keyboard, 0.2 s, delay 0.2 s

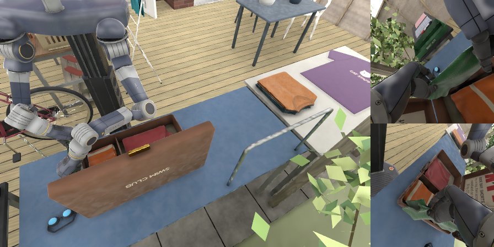R -514 798 485, -5 98 -21, 88 15 45, 1, tips 14 36 125, 19 55 125, 2 49 126, -12 47 122, -28 87 110. L -439 798 339, 6 99 -12, 89 0 45, 0, tips 16 -40 124, 22 -55 125, 3 -49 127, -13 -47 122, -27 -49 109. Base. Camera 1806, 2 79 61, 100 -2 0

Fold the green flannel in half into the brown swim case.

R> w1 x1
